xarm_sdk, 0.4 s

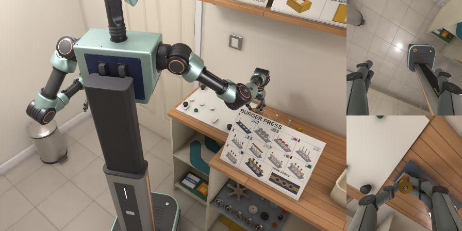R 412 -605 108, 0 0 -100, 27 -96 0, 19, tips 0 -18 145, 12 18 146, -12 19 146. L 215 282 127, 0 0 -100, 0 -100 0, 126, tips 0 75 145, 12 -74 147, -12 -74 147. Base. Camera -930 -455 1203, 73 18 -66, 22 -98 -3
right.set_servo_cartesian([411.6, -604.7, 108.4, 179.8, -0.2, 15.7])
right.set_gripper_position(127)
right.move_thumb(0.0, -17.7, 145.0)
right.move_index(11.5, 17.9, 146.2)
right.move_middle(-11.5, 18.6, 146.1)
left.set_servo_cartesian([215.2, 282.0, 126.7, 180.0, -0.1, -0.1])
left.set_gripper_position(850)
left.move_thumb(0.0, 75.1, 145.4)
left.move_index(11.5, -74.1, 146.5)
left.move_middle(-11.5, -74.1, 146.5)
base.move(0.0, 0.0, 0.0)

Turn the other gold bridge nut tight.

right.set_servo_cartesian([410.7, -606.0, 109.0, 179.9, -0.2, -10.3])
right.set_gripper_position(30)
right.move_thumb(0.0, 11.0, 129.3)
right.move_index(11.5, -5.0, 136.2)
right.move_middle(-11.5, -4.4, 136.1)
left.set_servo_cartesian([214.9, 281.8, 126.9, 180.0, -0.1, -0.1])
base.move(0.0, -0.1, 0.0)
